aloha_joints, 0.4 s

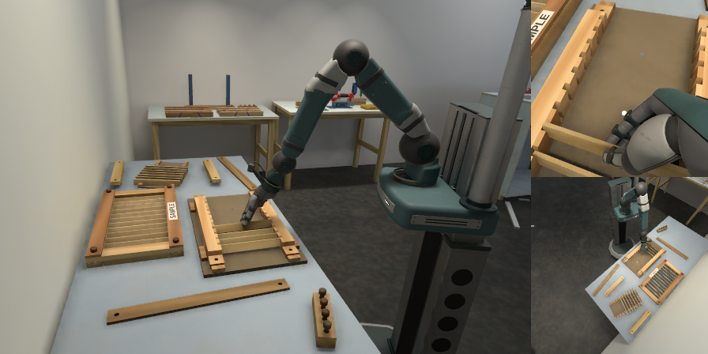R joints -4 38 120 -4 95, 577 65 47, 35 62 -70, 25 -78 -57, 2, tips 15 38 124, 21 55 125, 4 56 125. Torso joints 681. Base. Camera 454 1068 617, 6 -93 -37, -100 -8 5
[-0.062, 0.668, 2.099, -0.070, 1.650, 0.02, 0.015, 0.038, 0.124, 0.021, 0.055, 0.125, 0.004, 0.056, 0.125, 0.681, 0.000, 0.000, 0.000]

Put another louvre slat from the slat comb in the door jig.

[-0.074, 0.692, 2.098, -0.093, 1.666, 0.00, 0.016, 0.045, 0.122, 0.021, 0.049, 0.123, 0.005, 0.054, 0.124, 0.681, 0.000, 0.000, 0.000]
